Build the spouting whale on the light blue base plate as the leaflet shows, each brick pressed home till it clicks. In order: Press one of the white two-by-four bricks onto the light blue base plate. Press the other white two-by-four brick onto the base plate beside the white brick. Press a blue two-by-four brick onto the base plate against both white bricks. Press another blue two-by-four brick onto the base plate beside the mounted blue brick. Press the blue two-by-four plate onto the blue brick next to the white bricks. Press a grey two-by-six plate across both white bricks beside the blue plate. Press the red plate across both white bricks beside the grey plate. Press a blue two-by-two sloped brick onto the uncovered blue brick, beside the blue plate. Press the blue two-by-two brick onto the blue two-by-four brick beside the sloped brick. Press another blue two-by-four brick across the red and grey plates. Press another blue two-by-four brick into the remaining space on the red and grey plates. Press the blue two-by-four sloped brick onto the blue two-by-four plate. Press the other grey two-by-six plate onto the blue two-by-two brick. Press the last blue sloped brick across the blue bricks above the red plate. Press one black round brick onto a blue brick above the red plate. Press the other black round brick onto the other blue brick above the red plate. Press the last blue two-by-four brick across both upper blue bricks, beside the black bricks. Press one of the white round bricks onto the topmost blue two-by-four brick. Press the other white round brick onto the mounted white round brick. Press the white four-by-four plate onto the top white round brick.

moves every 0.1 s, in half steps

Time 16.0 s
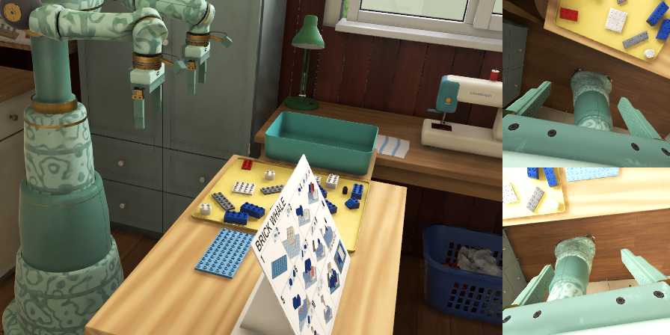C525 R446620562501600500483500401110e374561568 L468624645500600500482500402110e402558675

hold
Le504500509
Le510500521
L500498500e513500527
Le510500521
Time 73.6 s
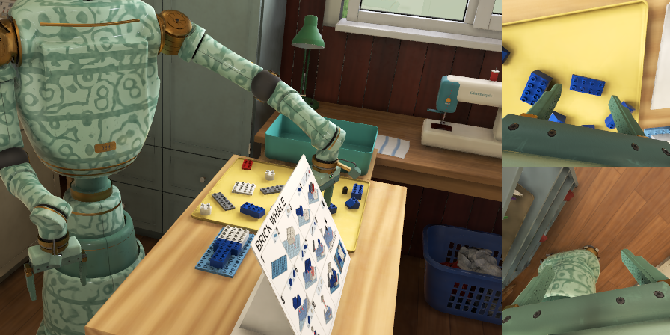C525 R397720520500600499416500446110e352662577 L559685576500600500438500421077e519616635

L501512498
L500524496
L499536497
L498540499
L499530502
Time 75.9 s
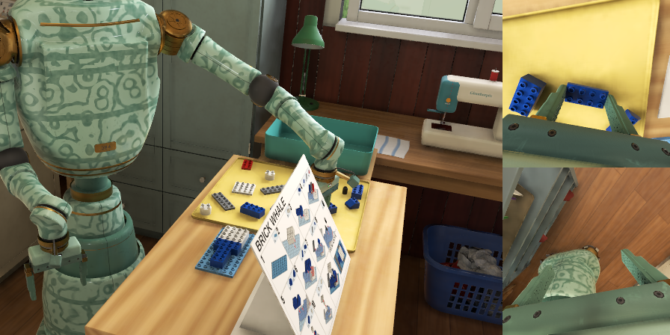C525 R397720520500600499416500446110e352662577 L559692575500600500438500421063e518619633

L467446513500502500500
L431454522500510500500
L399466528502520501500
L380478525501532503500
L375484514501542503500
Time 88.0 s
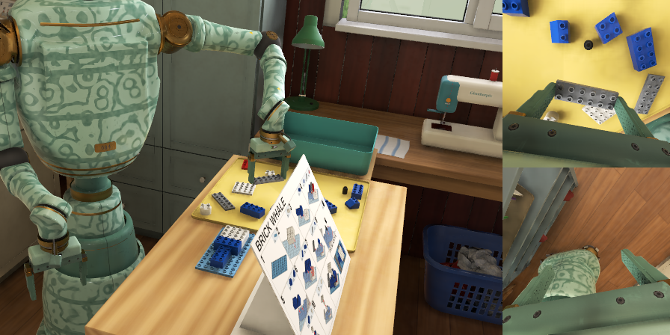C525 R396720520500600499416500446110e352662577 L523681610500600500407500463095e519596678

L435480401501526503500
L441486399501532503500
L445492395500534500500
L451496393498536499500
L456498391498536499500
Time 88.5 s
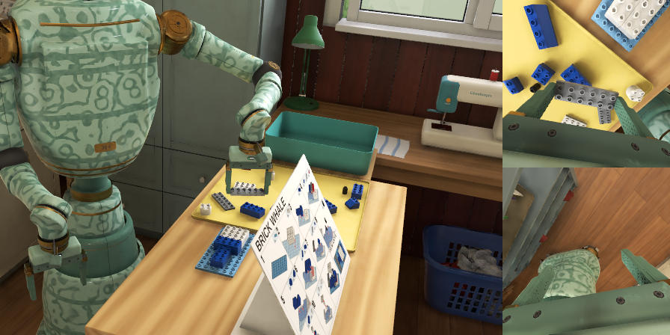C525 R397720520500600499416500446110e352662577 L509678581500600501400500494095e520615655

L464502388500536500500
L469506386500534500500
L475510389498532499500
L480516396498528499500
L489522414498524499500
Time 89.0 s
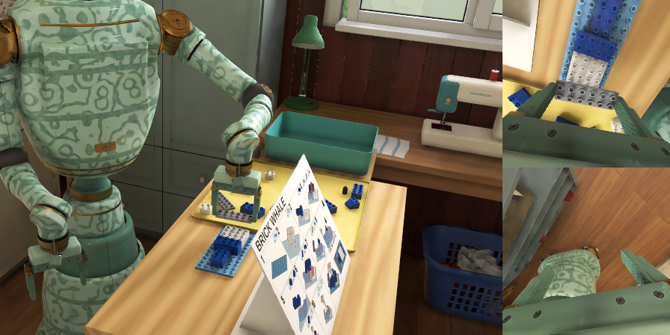C525 R397720520500600499416500446110e352662577 L502681552500600502403499523095e513624625

L494526437498518499500
L498524463498510499500
L501518485498504499500
L501510498
L501504503
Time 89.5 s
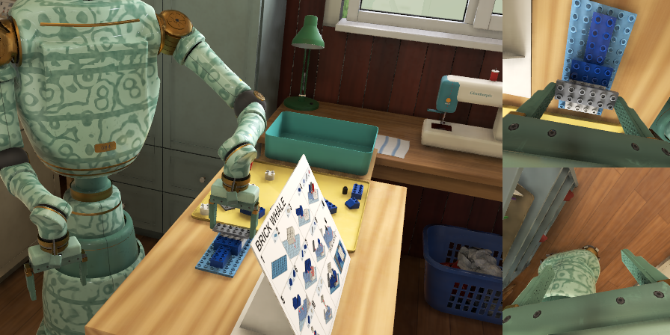C525 R397720520500600499416500446110e352662577 L501686544501600501405500530095e508626616

hold
hold
L502506501
L502512501498500499500
L500510500
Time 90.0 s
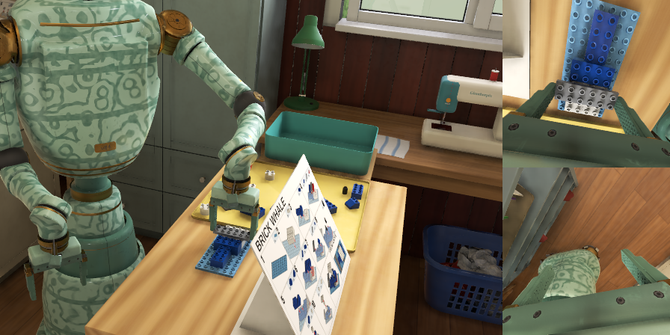C525 R397720520500600499416500446110e352662577 L502688545501600500405501530095e508627617

L500504500
L498502499
L496502498
L498502499
L500504500
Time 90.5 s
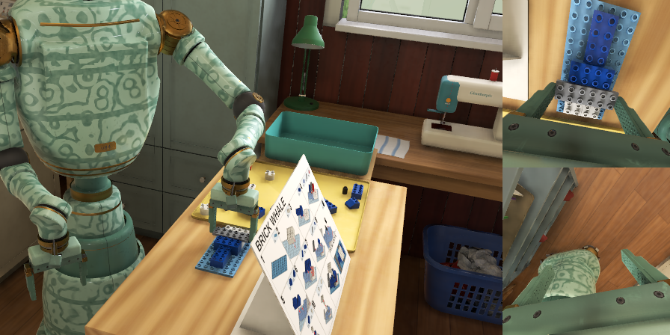C525 R396720520500600499416500446110e352662577 L501688544501600500405501530095e507628616

hold
hold
L500510500
L500518500
L501524503
L501530503
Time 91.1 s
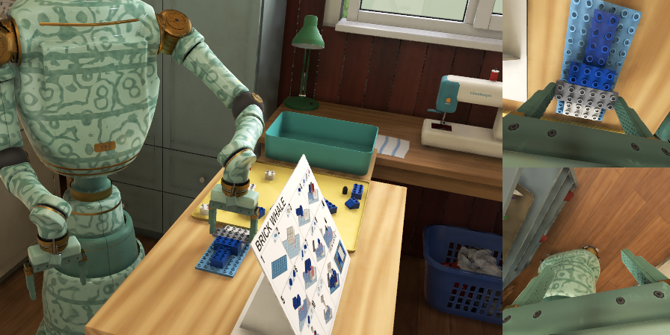C525 R396720520500600499416500445110e352662577 L501689544501600500405501530095e507628616

hold
hold
L501516503
L501508503
L499502502
